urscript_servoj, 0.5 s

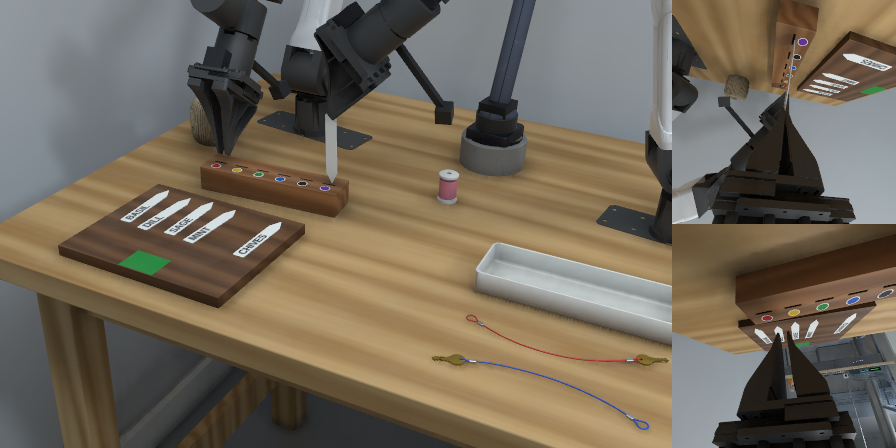R joints 6 -25 140 29 87 -4, 321 -264 70, 57 12 -81, -19 98 1, 9. L joints 58 11 97 28 76 -15, 276 -108 145, 15 -71 -69, 98 20 1, 0. Camera 1145 485 556, -73 -49 -48, -57 82 2
servoj([0.1118, -0.4341, 2.4488, 0.5019, 1.5168, -0.0618]) # right
rq_move(224) # right
servoj([1.0168, 0.1888, 1.6916, 0.4831, 1.3216, -0.2533]) # left
rq_move(255) # left

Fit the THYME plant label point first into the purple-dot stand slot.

servoj([0.1152, -0.4414, 2.4980, 0.4640, 1.5234, -0.0609]) # right
servoj([1.0174, 0.1828, 1.7231, 0.4296, 1.3146, -0.2399]) # left
